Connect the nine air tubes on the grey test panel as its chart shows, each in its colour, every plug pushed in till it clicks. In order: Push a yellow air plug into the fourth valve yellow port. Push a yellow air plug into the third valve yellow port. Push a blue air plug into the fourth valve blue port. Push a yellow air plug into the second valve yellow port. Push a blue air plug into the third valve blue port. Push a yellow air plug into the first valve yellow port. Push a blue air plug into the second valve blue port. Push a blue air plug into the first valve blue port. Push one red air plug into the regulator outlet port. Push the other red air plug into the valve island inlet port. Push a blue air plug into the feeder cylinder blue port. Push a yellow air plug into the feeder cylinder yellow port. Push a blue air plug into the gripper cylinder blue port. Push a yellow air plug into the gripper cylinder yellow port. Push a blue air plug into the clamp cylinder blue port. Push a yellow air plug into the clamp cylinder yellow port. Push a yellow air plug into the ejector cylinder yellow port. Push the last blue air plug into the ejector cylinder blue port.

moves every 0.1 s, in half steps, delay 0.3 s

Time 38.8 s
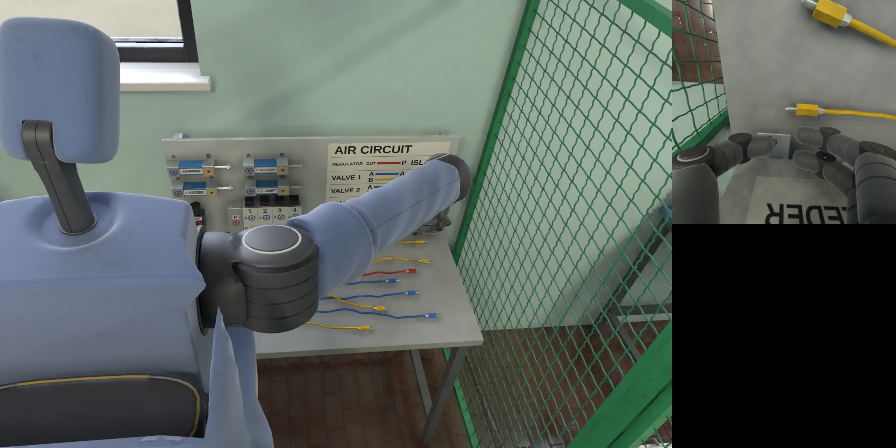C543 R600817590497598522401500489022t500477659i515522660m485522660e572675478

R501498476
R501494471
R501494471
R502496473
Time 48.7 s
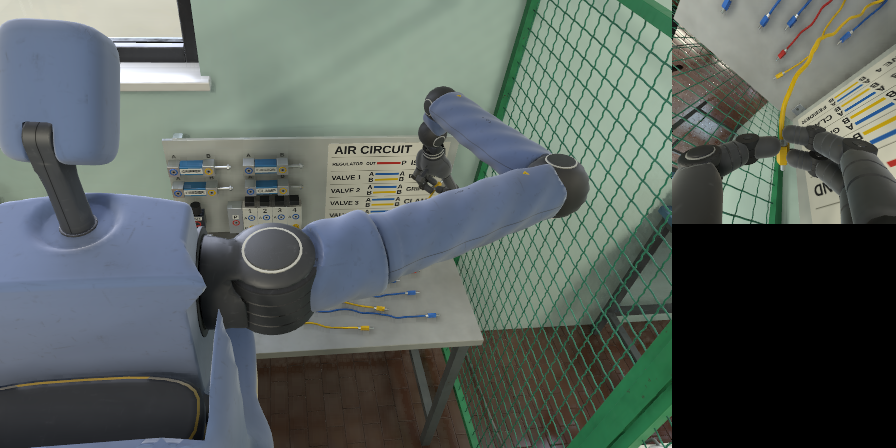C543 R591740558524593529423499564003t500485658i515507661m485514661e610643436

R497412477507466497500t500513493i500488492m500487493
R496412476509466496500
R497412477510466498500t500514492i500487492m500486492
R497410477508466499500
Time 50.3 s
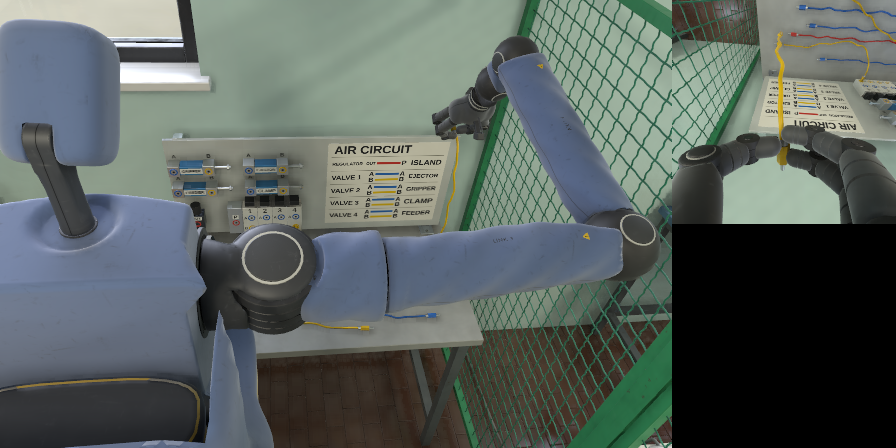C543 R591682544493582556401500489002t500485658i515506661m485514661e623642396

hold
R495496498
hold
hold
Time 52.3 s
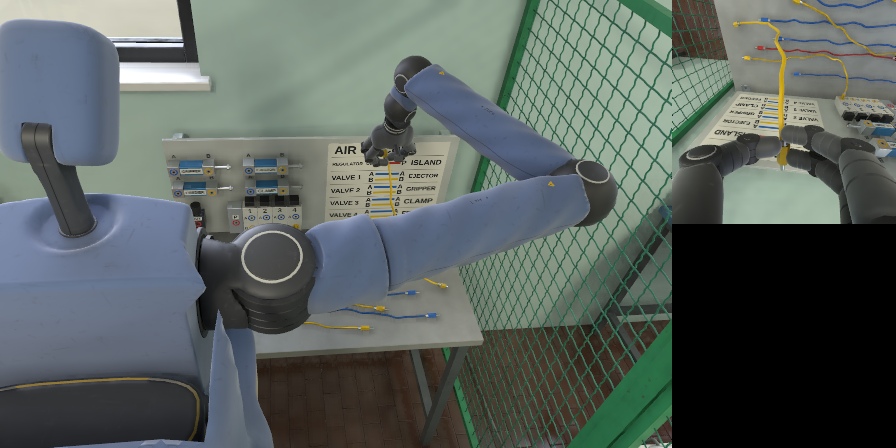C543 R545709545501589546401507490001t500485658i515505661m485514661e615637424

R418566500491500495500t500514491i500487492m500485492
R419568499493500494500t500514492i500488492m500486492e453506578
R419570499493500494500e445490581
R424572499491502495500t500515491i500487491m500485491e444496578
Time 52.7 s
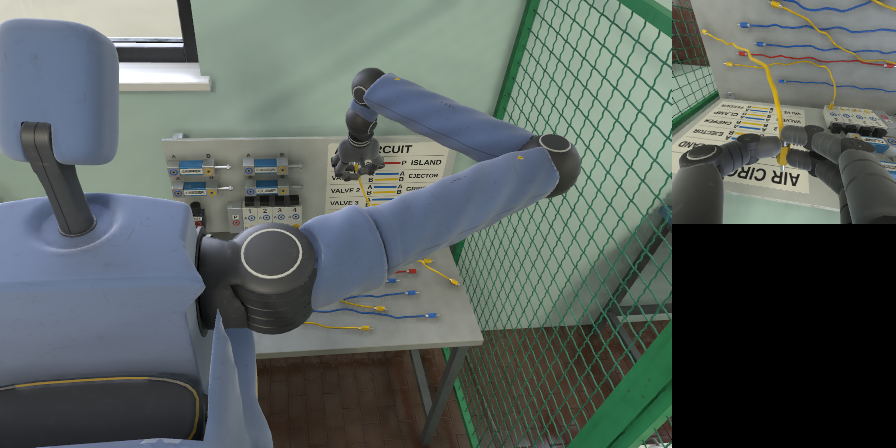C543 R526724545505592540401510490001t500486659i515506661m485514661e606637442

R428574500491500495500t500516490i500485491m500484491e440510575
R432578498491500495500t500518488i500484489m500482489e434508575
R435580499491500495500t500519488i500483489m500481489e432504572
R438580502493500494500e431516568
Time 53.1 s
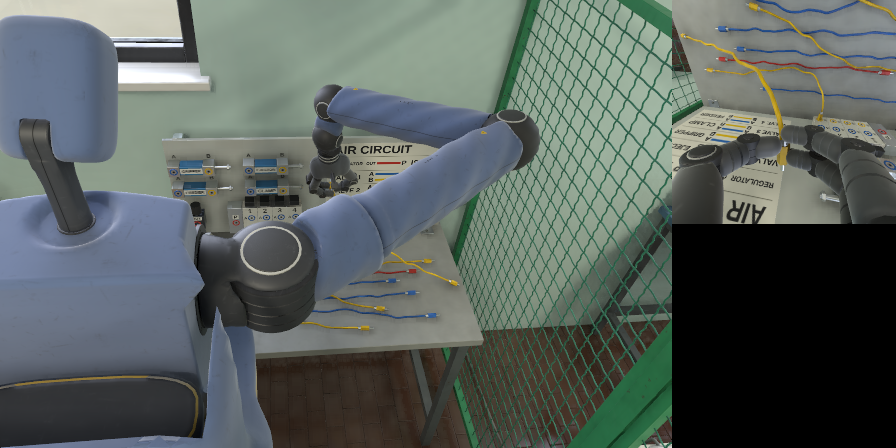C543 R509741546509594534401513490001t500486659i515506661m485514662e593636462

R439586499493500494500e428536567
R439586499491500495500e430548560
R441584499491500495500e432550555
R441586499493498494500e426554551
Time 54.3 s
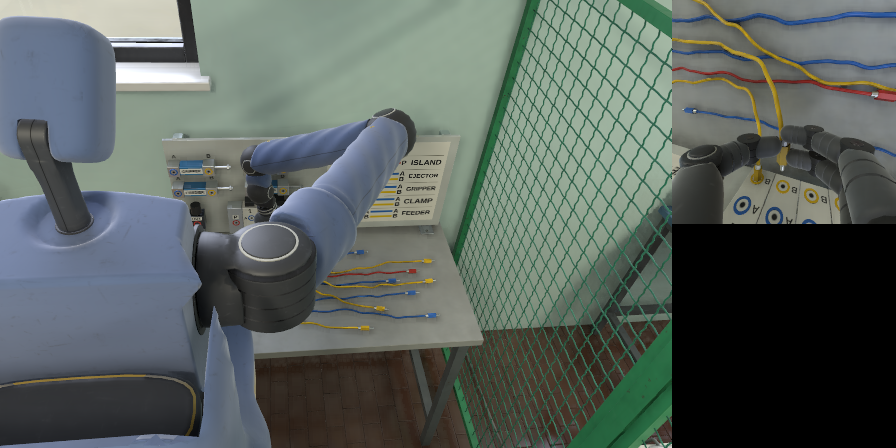C543 R472800548522596516404524486001t500486659i515505662m485514662e541661500

R497496519t500518488i500484489m500482489
Rt500516490i500486490m500484491
R497496499t500514492i500487492m500485492
hold
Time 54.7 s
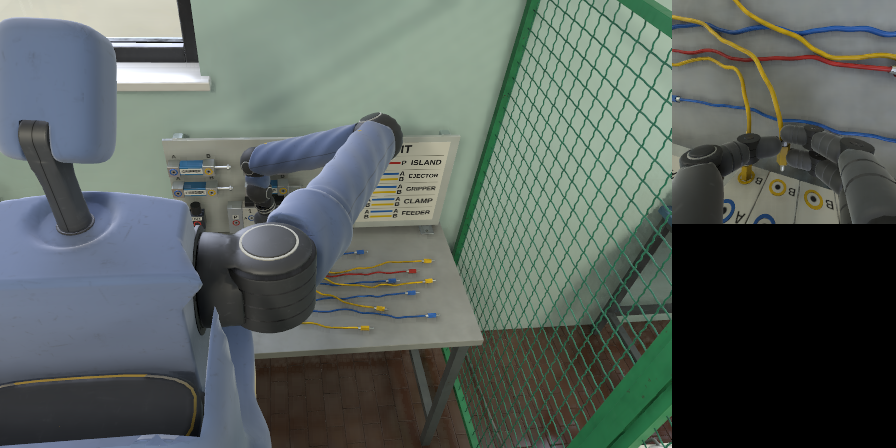C543 R471805557522596516404525486001t500486659i515505662m485514662e534665502

hold
hold
hold
R499498498
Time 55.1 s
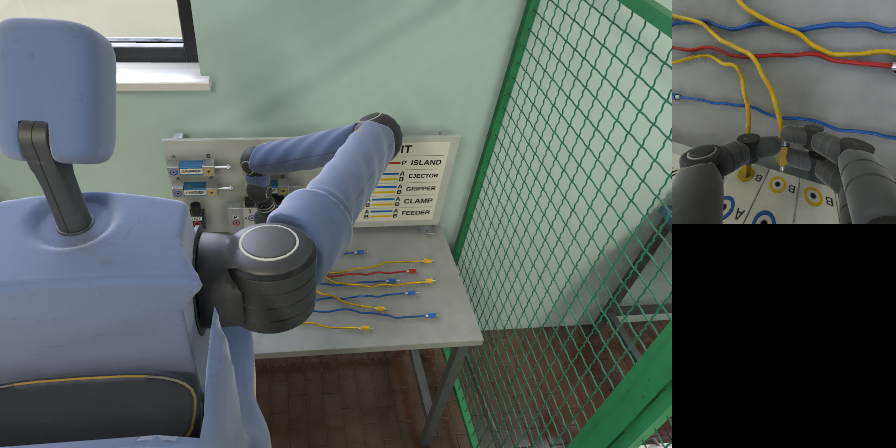C543 R471805557522596516404524486001t500485659i515505662m485513662e534665502

hold
R499496498
hold
R499496498
hold
R499496507497504499500
R496494521493506499500
R494494528491506499500
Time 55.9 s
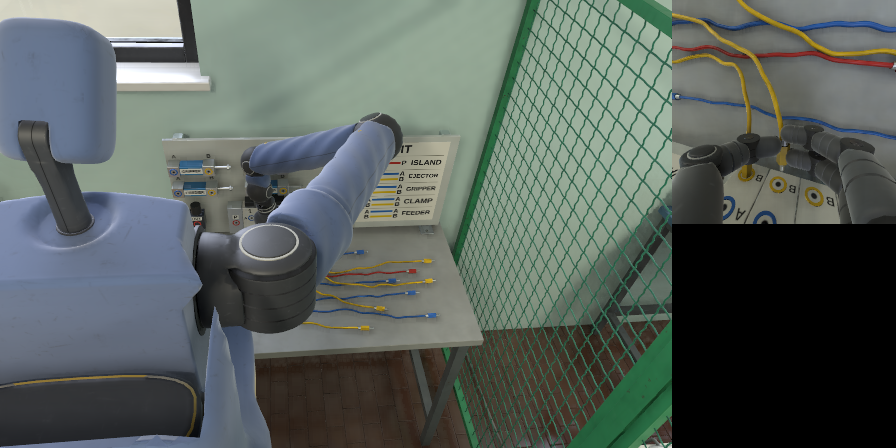C543 R471805557522596516404524486001t500485659i515505662m485513662e534665502

R496494528494506500500
R497494525
R497496519
R498496512
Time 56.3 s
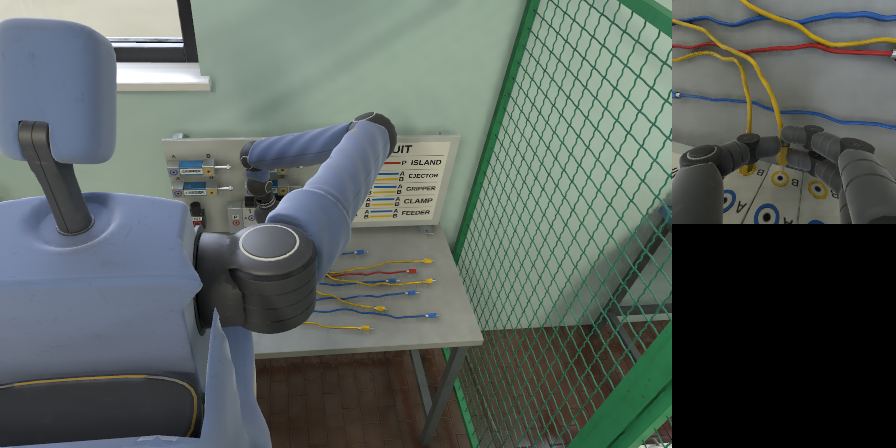C543 R471805561523597511404524488001t500485659i515505662m485513662e530666504

Rt500515490i500486490
Rt500517489i500485489m500483490
Rt500519488i500484489m500482489
R498496501t500520487i500483488m500481488
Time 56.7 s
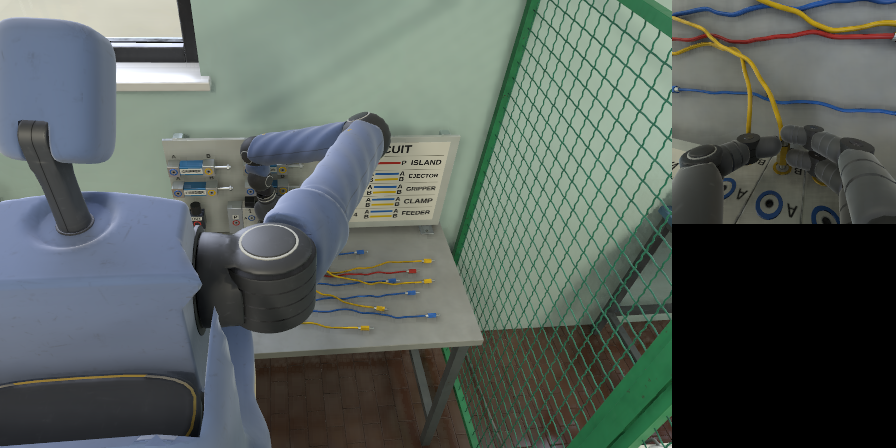C543 R470805566523597510403524489001t500485659i515505662m485513662e527666504

R498496505
R496496512
R497496519
R497496523
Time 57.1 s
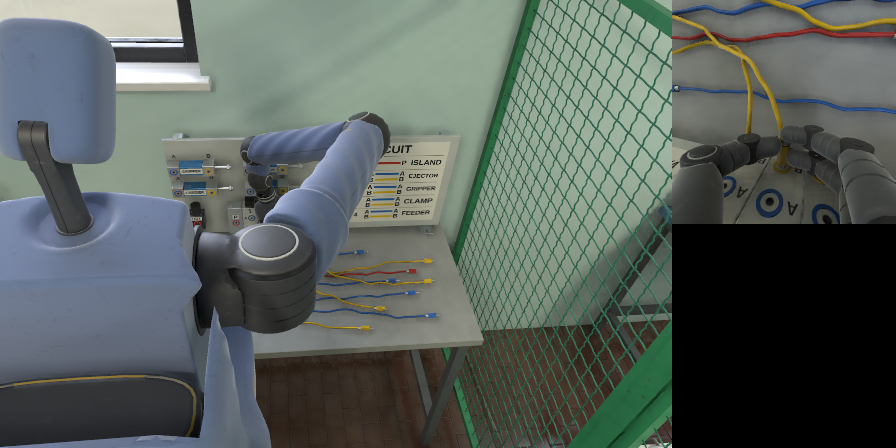C543 R470805566523597510404524489001t500486659i515505662m485514662e527666505

R496496521
hold
hold
hold
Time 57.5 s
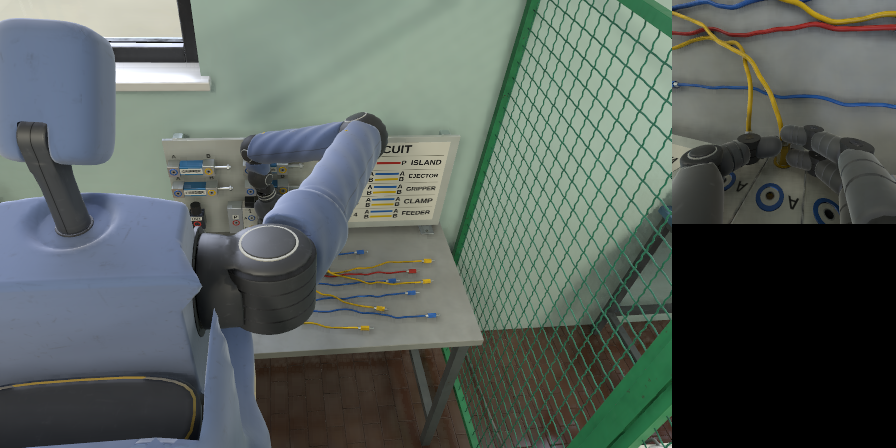C543 R470805568523597509404524489001t500486659i515505662m485513662e525667505

R499494507t500518487i500484488m500482489
R499494498t500511493i500493493m500489493
Rt500498499i500508498m500501497
R499494498t500491501i500516499m500508498
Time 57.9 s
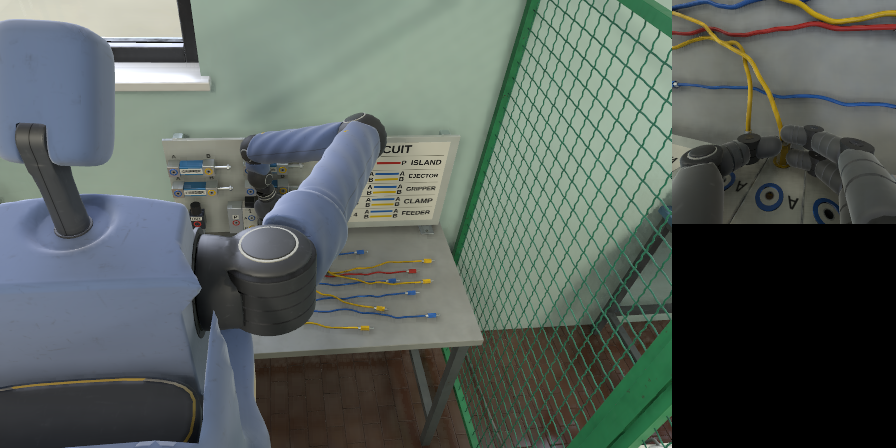C543 R470805568523597510404524489001t500486659i515505662m485513662e525667505

Rt500490501i500515499m500509499
Rt500492500i500511499m500508500
Rt500497499i500504500m500503500
Rt500500499
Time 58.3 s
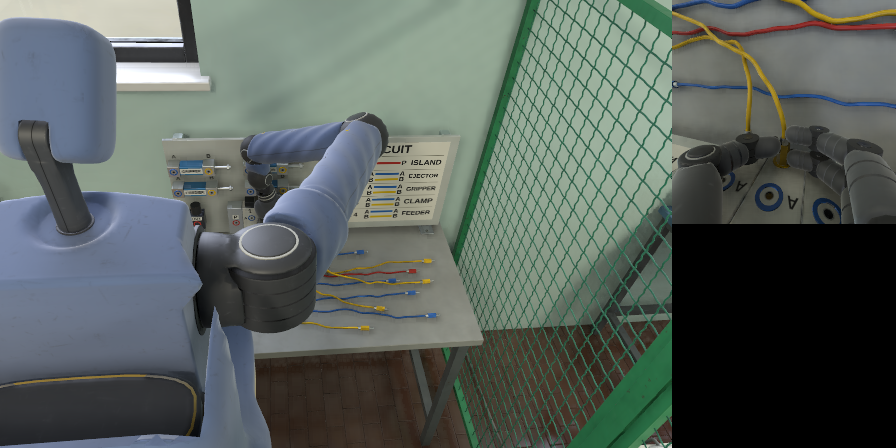C543 R470805568523597510404524489008t500483658i515513660m485516660e526667505

Rt500501500i500499500
Ri500499500
R497490493
R493476483e501488502
R496460474500502500500e511480500
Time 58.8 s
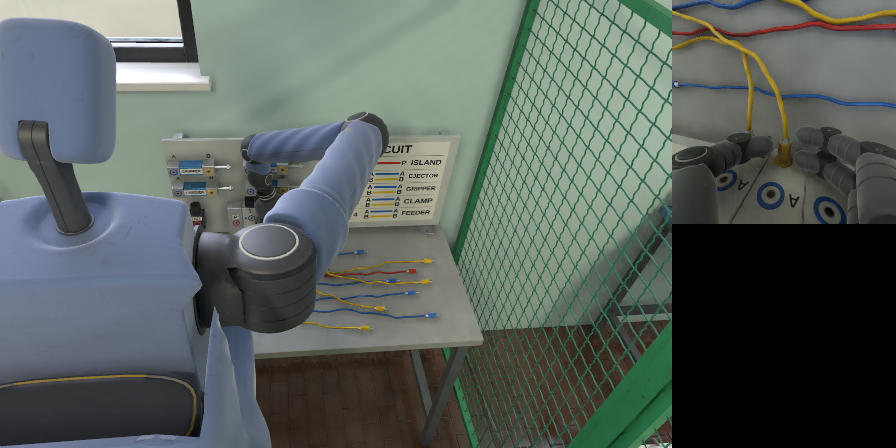C543 R470805568523597510403524489024t500476658i515523660m485522660e526667505

R502452469500506500500e524480494
R517462469499516503500e529484492
R538480478500526504500e538498486
R553494482502532504500e544508482
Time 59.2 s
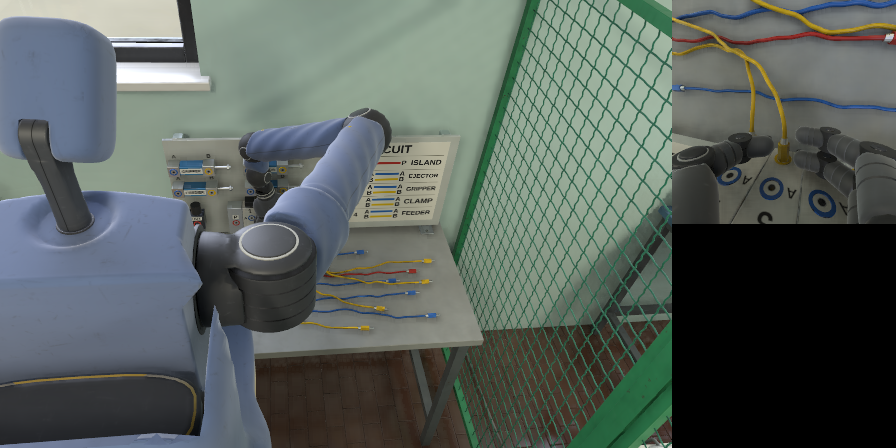C543 R470800565523597510403524490023t500477659i515522660m485522660e528663505

R557502485502534504500
R557500485502534506500
R558498484502536506500
R558500484502536506500
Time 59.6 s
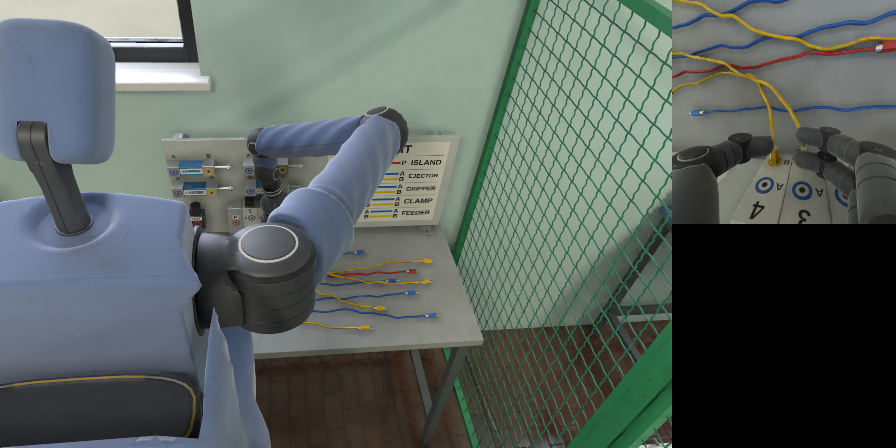C543 R478796560522597507403521507023t500477659i515522660m485522660e538661501

R557504487504534505500
R558506489503534503500
R556506494503536503500e536508476
R557510496504536505500
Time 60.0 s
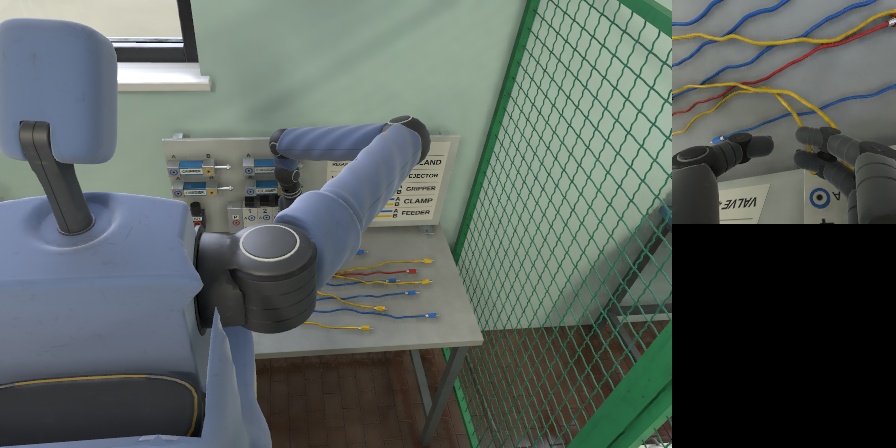C543 R491796557519598503407516534023t500477659i515522660m485522660e550663495

R558514498506534504500
R556516500505534502500
R555514503505536502500
R557514507507536501500
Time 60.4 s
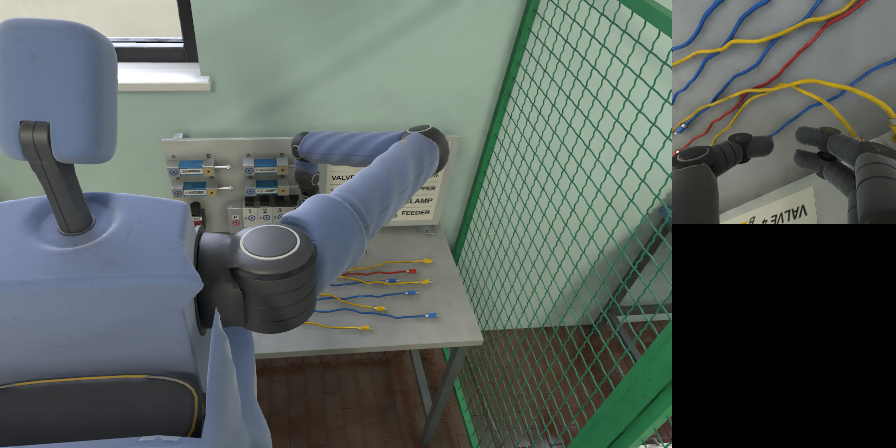C543 R504799556516599501420512558023t500477659i515522660m485522660e560665489

R555516507507534501500e522512480
R555516512507534501500e515514485
R553514513507534501500e514516486
R551514513507534501500
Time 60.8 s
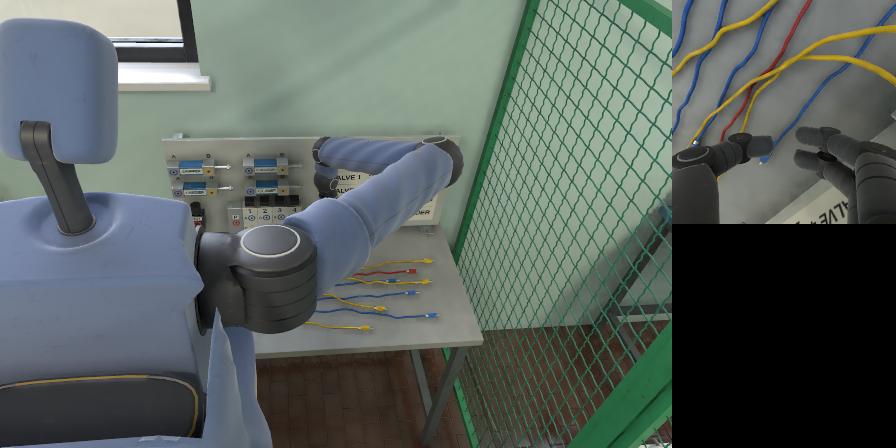C543 R517803557514599501439508578023t500477659i515522660m485522660e567668483

R547512515506530500500
R540510512506524500500
R526508506504518500500
R514502503504512498500
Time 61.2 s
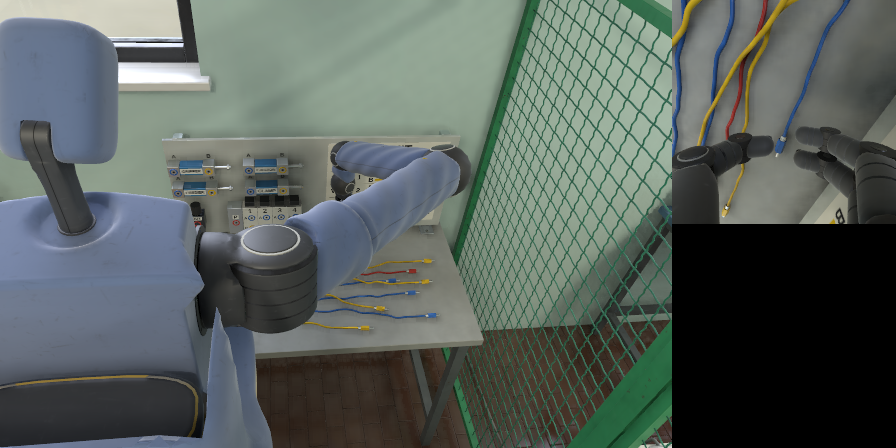C543 R530807561513599502462503592023t500477659i515522660m485522660e571670480

hold
hold
hold
hold
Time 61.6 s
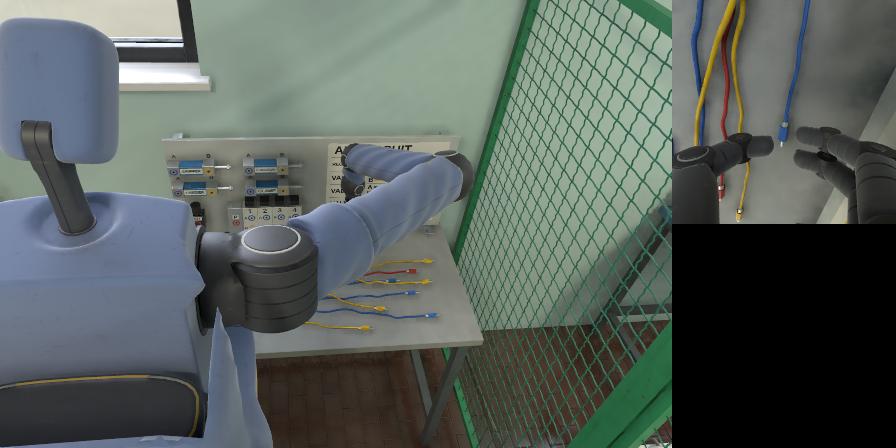C543 R536810563514599503476501597023t500477659i515522660m485522660e573673478

R499508498
R499522498501502502500
R498530496
R498534496
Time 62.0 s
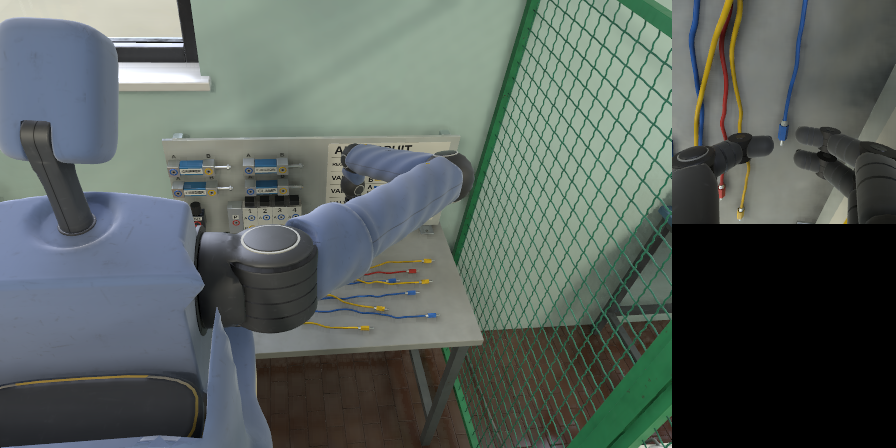C543 R537810563514599503476500597023t500477659i515522660m485522660e573672478

R499532498e482520510
R499526498e484516509
R498520496
R498518496
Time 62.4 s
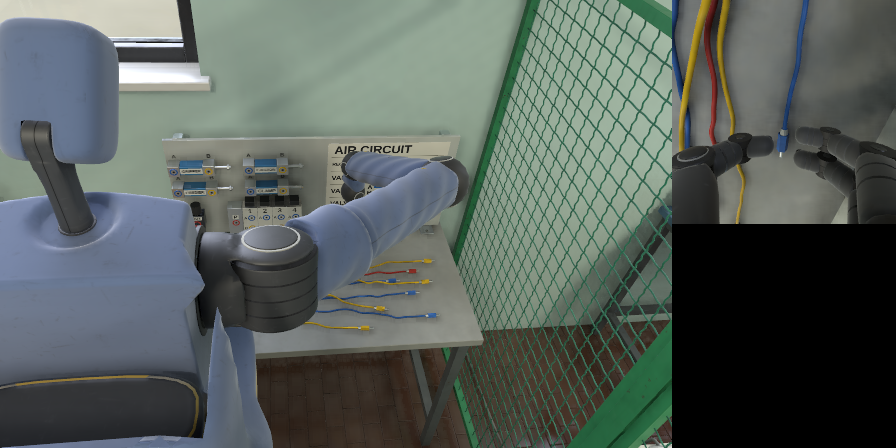C543 R537818563513599503477500597023t500477659i515522660m485522660e571677478

R498510496
hold
Ri500501502
hold
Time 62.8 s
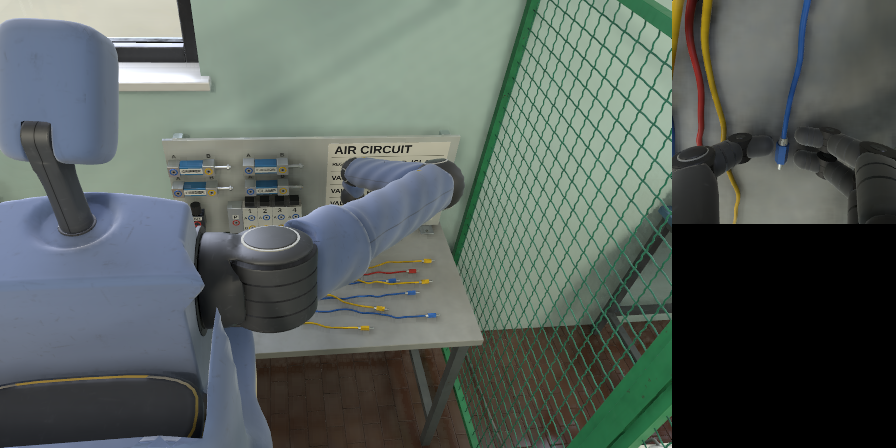C543 R537823564513599503477500597022t500477659i515521659m485522660e569679479

Rt500504500i500498502m500496500
R498500496t500505500i500497502m500495500
R498498496i500497501
Rt500504500i500496501m500495500
Ri500496501m500495500
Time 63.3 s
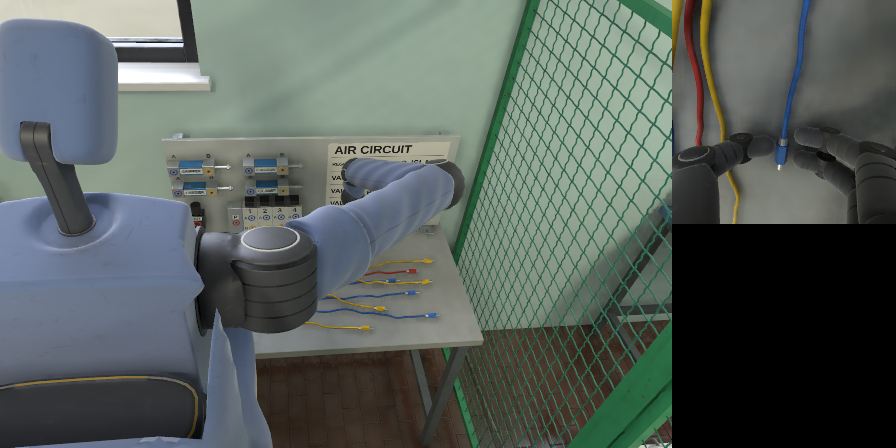C543 R537823564513599504477499597019t500479659i515520659m485521660e569679479

Rt500503500m500495500
Rt500499500i500497501m500499500
Ri500496501m500501500
hold
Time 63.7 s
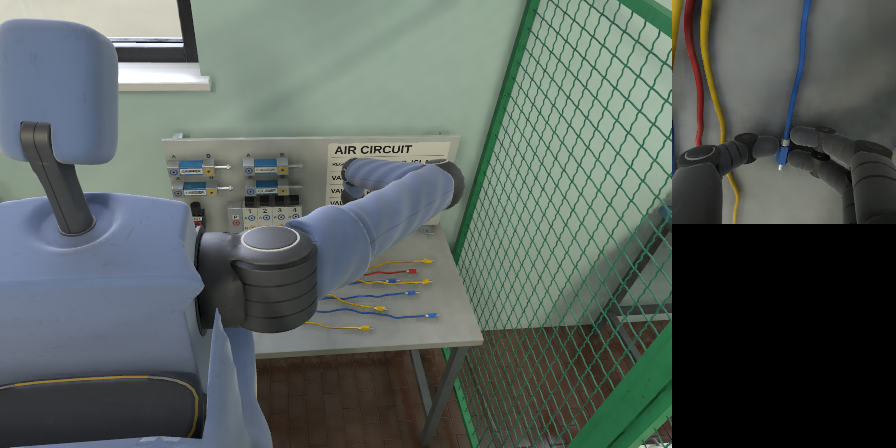C543 R537823564513599504477500597010t500483659i515516659m485515660e569679479

Ri500496501
Ri500496501
Ri500496501
Ri500496501
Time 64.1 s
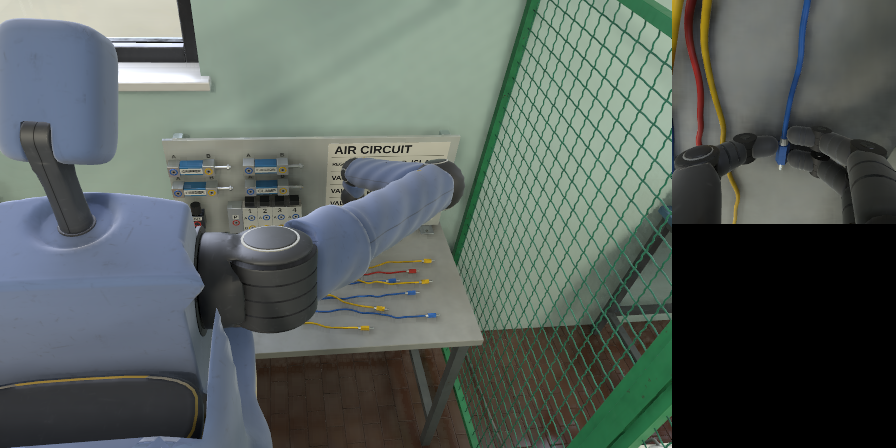C543 R537822564513599504477500597009t500482659i515512659m485515660e569679479

Ri500496501
Ri500496501
Rt500504498i500498499m500497499
Rt500505498
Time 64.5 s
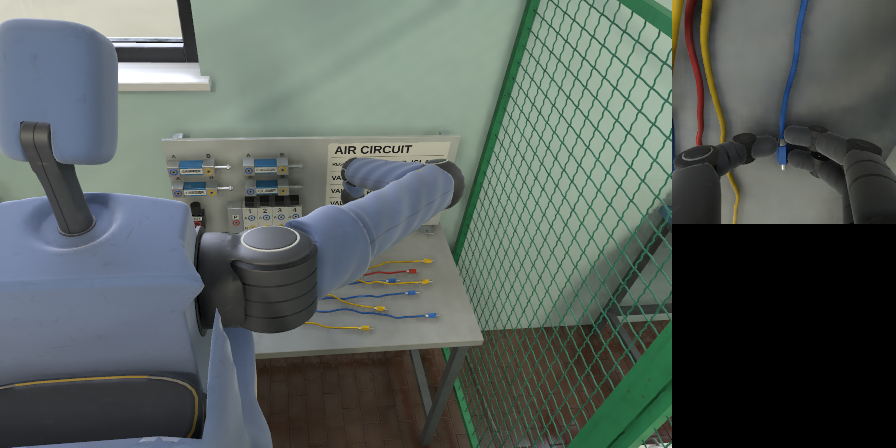C543 R537822564513599504477500597009t500481659i515509660m485516660e569679479

R500496494
R500480496
R499460498
R499438498t500504498m500497498
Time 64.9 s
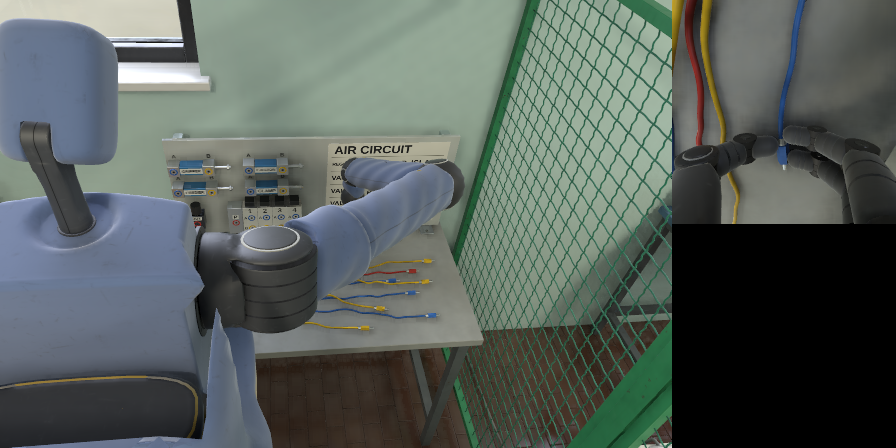C543 R537822564513599503477500597007t500482659i515508659m485515660e569679479

R498426496500498500500i500496498m500496498e514462498
R502418499499496498500t500505498
R504416498498492496500
R508410499500486496500t500506497i500495498m500495498
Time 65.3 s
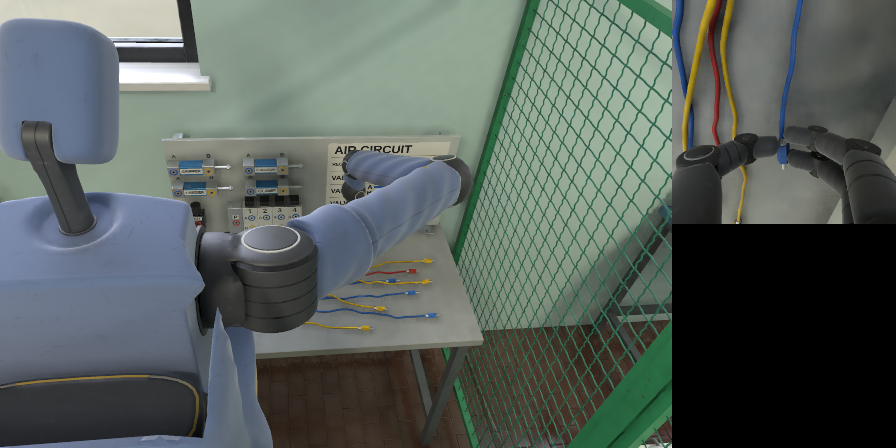C543 R537813563513599504477499597006t500483659i515509660m485515660e572675478

R512400502501480493500
R515396500501476493500t500506497i500494497e518448492
R513396499501472493500t500507496i500493496m500494497
R515394500502472490500
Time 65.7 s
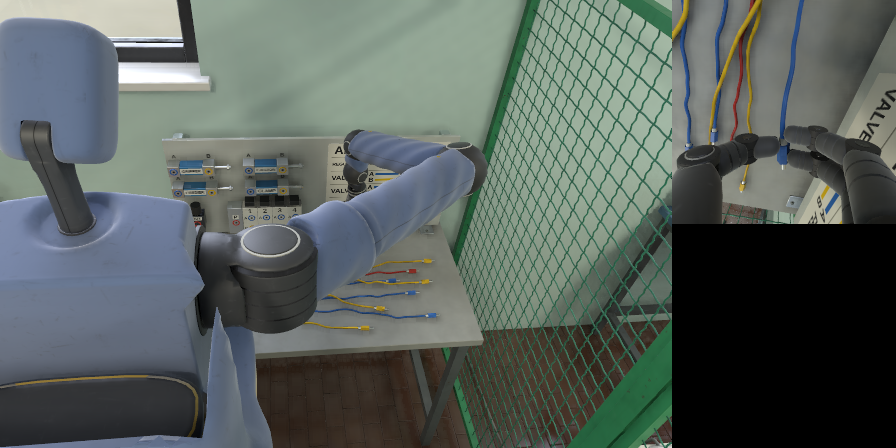C543 R539794563516599506468499595005t500484658i515509660m485515660e578665476

R517394499502472490500t500508496i500492496m500493497
R517394499503472492500e525452477
R517396499503472492500t500508496m500493496
R517394499505472491500t500509496i500491495m500492496
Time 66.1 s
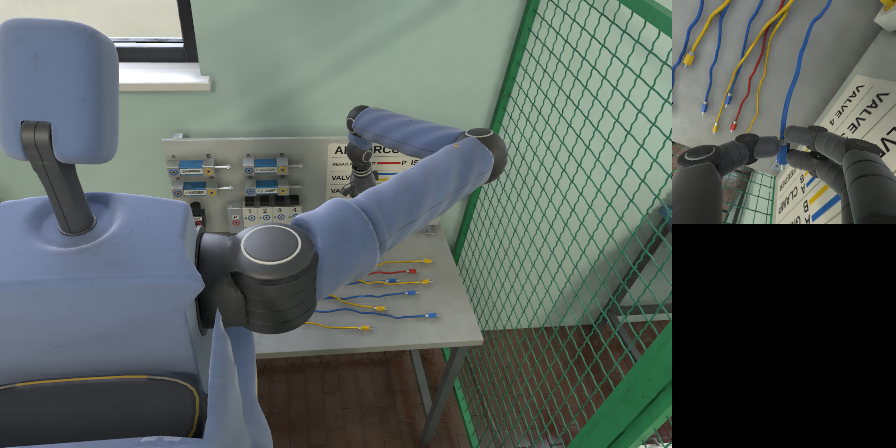C543 R543771564520597513449499586004t500484658i515509661m485514660e584653471

R517394499506472493500
R517394499506472493500t500510495i500490495m500491496e527464465
R517396499506472493500e525464466
R517396499506472493500t500511494i500489494m500490495e527470461
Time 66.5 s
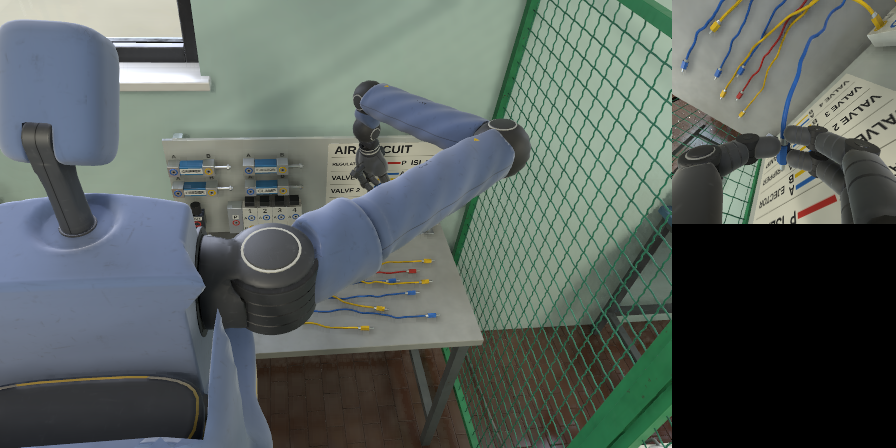C543 R547748565522595521431499572004t500485658i515509661m485514660e591643464

R522398500507472495500e525476461
R528398506507470495500t500512493i500488493m500489494e530482453
R535400507508470494500e528484454
R546406511509470496500e530490448
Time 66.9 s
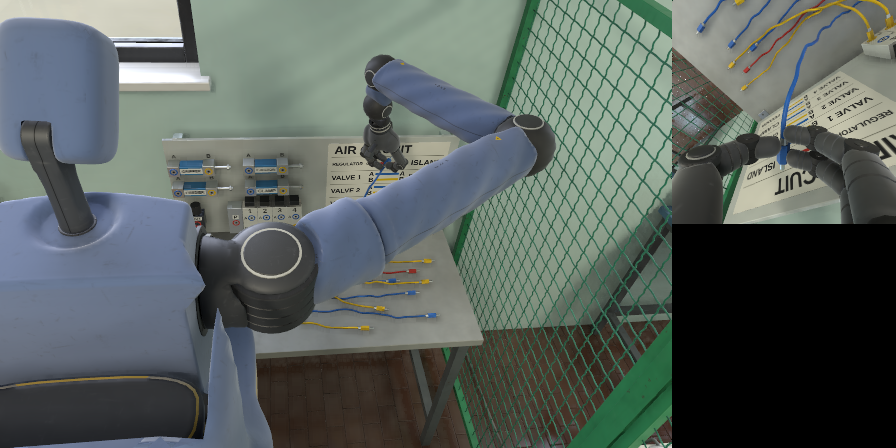C543 R552725565520593531417500555004t500485658i515509661m485514661e598635455

R554412514509470496500t500513492i500487492m500488493e530494446
R564420519509470496500
R570428523510470498500
R580440525510472498500t500515492i500486492m500487493
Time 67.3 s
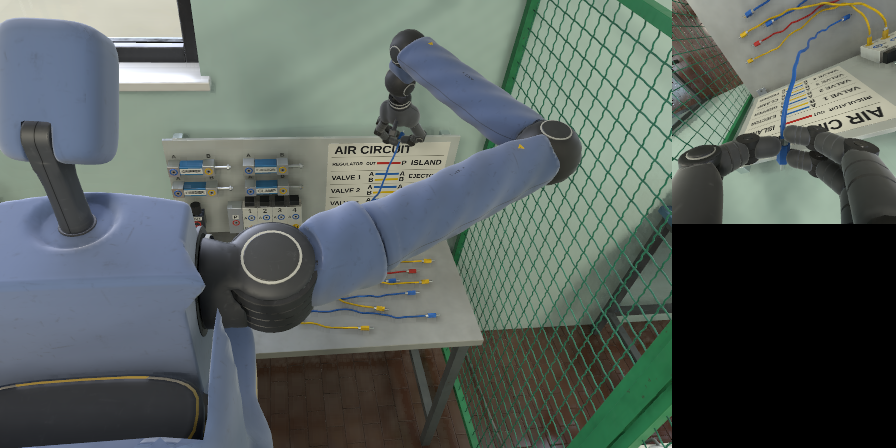C543 R561704568514590541406500534003t500485658i515508661m485514661e605630444

R585448527510472498500
R590458529511474500500t500516491i500486491m500486492
R589466532511476500500e509504481
R586476529508480499500t500516490i500484490m500485492e504500490
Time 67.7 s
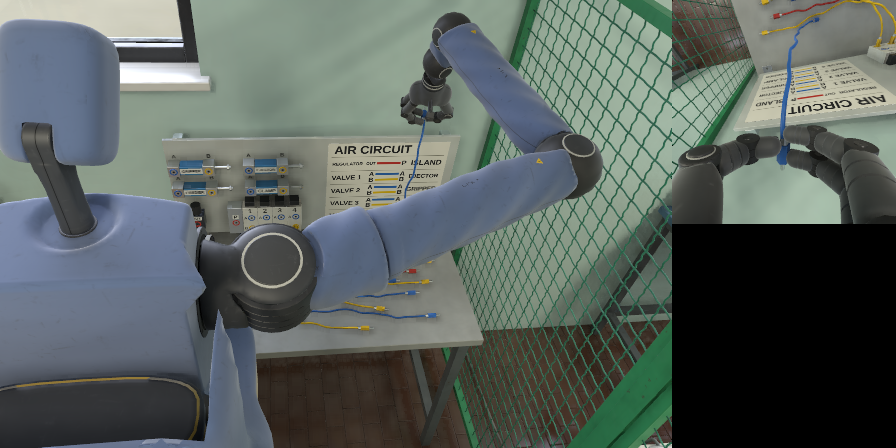C543 R578689574506587549401500512003t500485658i515508661m485514661e610630434

R576482527508484499500
R558488519506488500500t500517489m500484491
R538488512506492500500
R517492504504496498500
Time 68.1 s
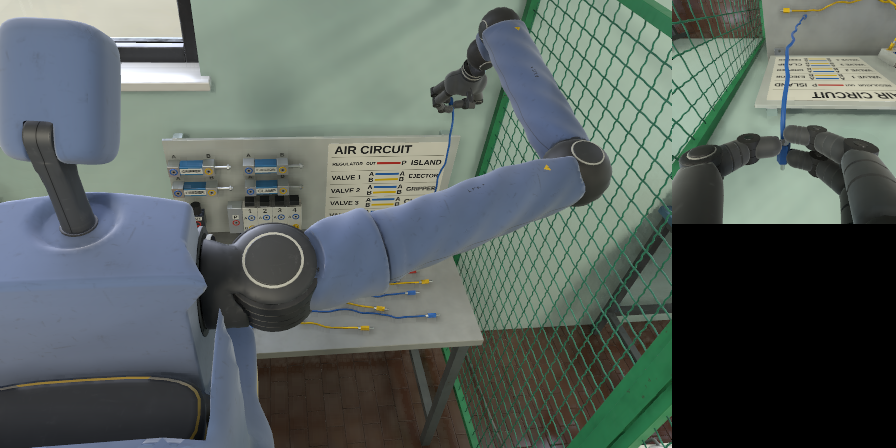C543 R598683582496584554400499494003t500486658i515508661m485514661e612631430

Rt500513492i500487492m500487493
hold
hold
hold
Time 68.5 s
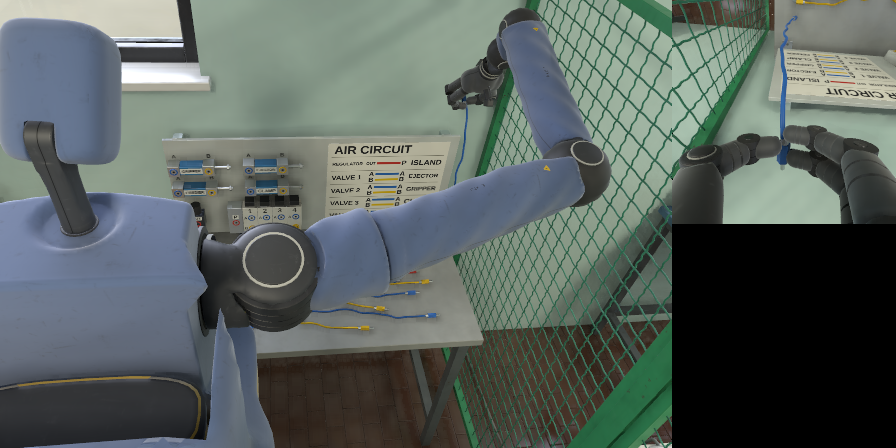C543 R606682585493583556401499488003t500486658i515508661m485514661e612631430

hold
hold
hold
R494496496
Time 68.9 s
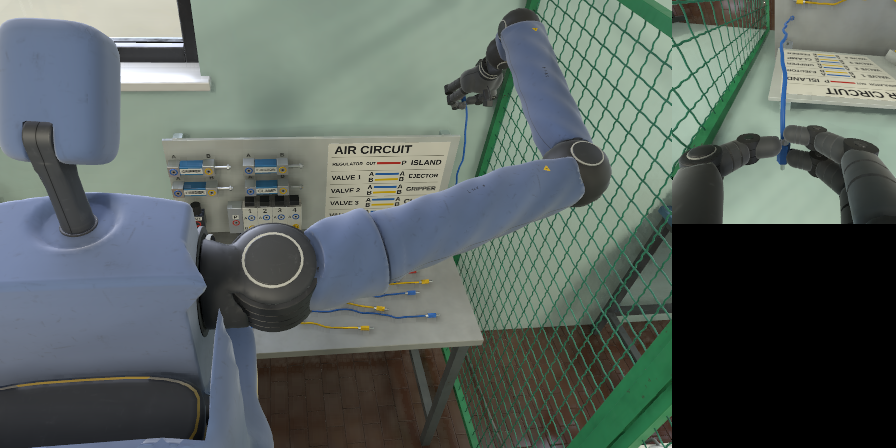C543 R605682585493582556401500489003t500486658i515508662m485514661e612631430

hold
R497496497
hold
hold
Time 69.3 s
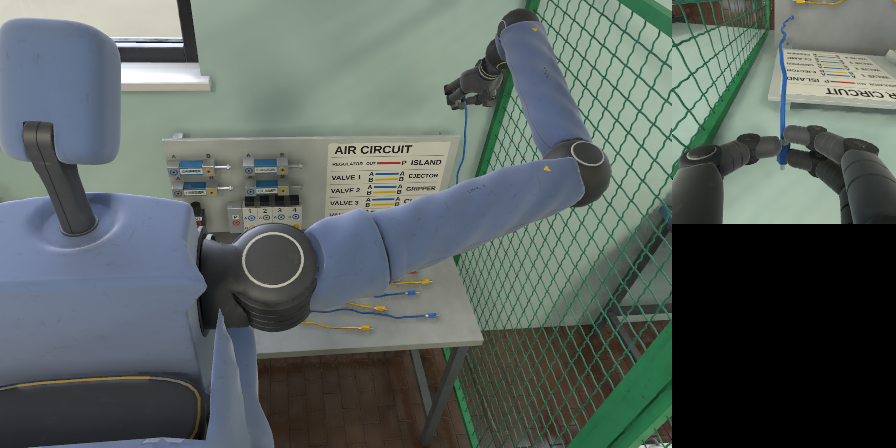C543 R605682585493582556401500489003t500486658i515508662m485514661e612631429

R482504492
R462512488497500499500
R442522481495500498500
R425532475494500500500e499500503
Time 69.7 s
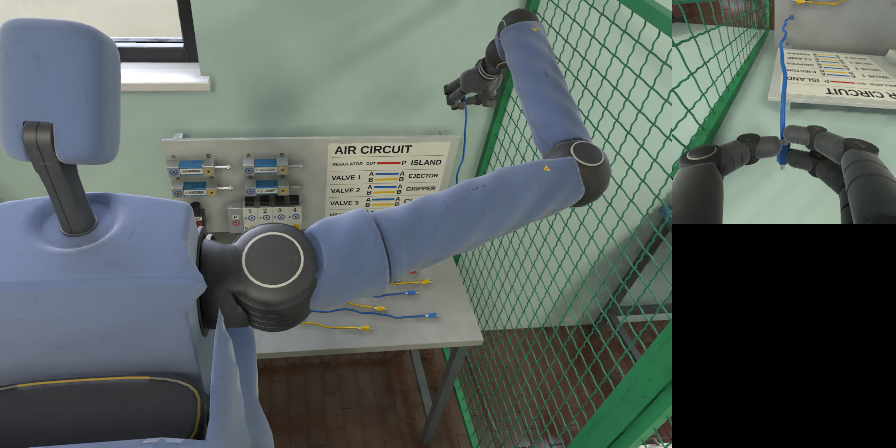C543 R605682585493582556401500489003t500486658i515508662m485514661e612631430

R413538473494498500500e498502505
R409538473493498499500t500515491i500485491m500486492
R407542469491498499500
R408542471492498501500
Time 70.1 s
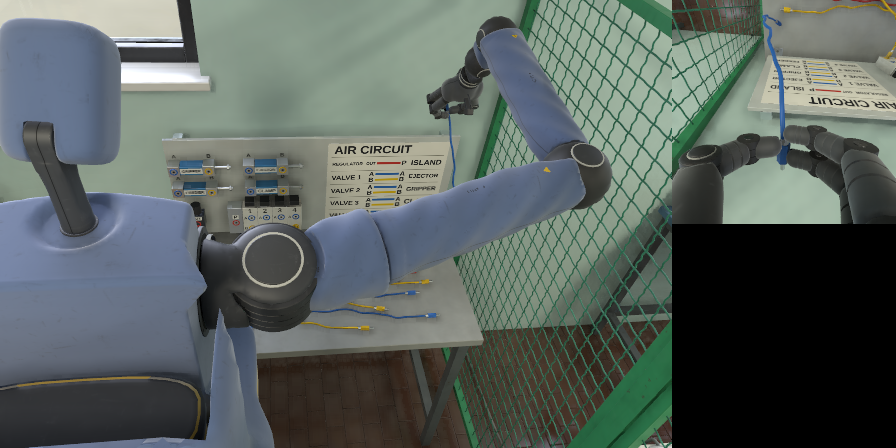C543 R591689581494585553401500489003t500486658i515508662m485514661e613632429

R408542471492500501500t500517489i500484489m500484491
R407544469491500499500t500519488i500482488m500483490
R410544471491498499500e487500527
R410546472492498501500e487500527
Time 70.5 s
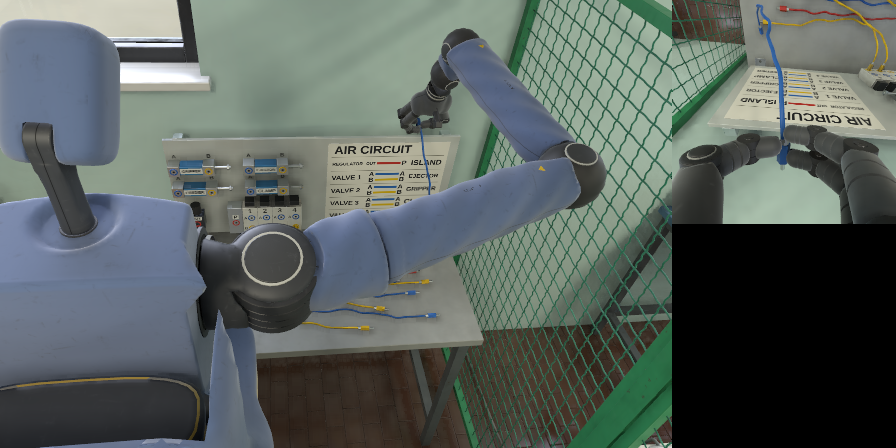C543 R571700574494587548401500488003t500486658i515508662m485514661e612633431

R413548473492498501500e482504536
R415556473491498499500
R415558473491498499500t500517489i500483489m500484491
R419558473491500499500t500514491i500486491m500486492
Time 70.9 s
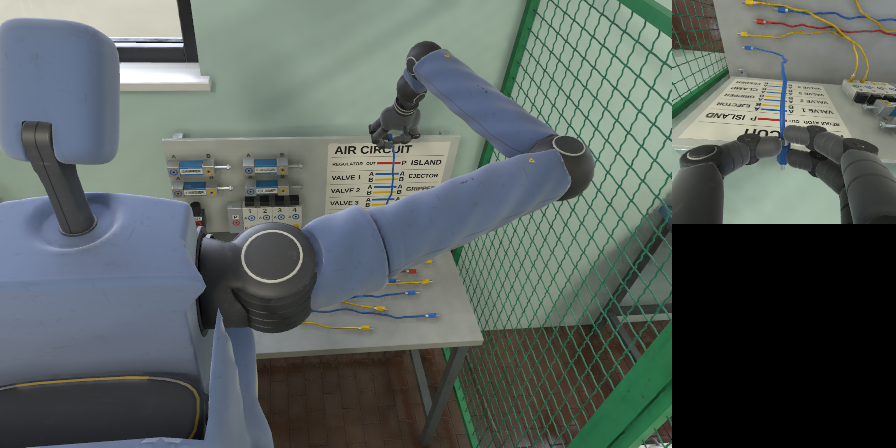C543 R551711568495590543401500488002t500486658i515508662m485514661e609634437

R422562474491500499500t500514492i500487492m500487493
R423566476491498499500t500514491i500486491m500486492e472514546
R425568477491498499500t500514492m500487493e470514547
R430572477491500499500t500515491m500486493e468518548
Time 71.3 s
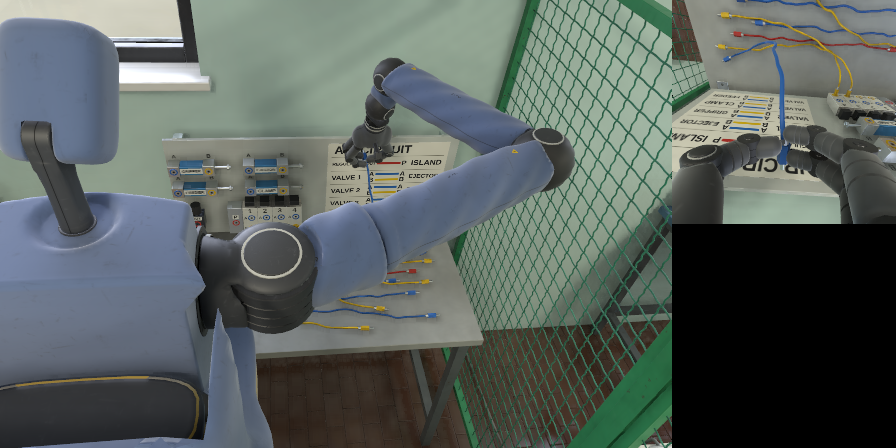C543 R533725563496593537401500487003t500486658i515508662m485514661e604636446

R432576478491500499500t500514492m500487493e467526546
R435576479491498499500t500515491m500486492e462528550
R437578479491498499500t500514492m500487493e464532548
R438578481491498499500t500516490i500485490m500485492e463534546
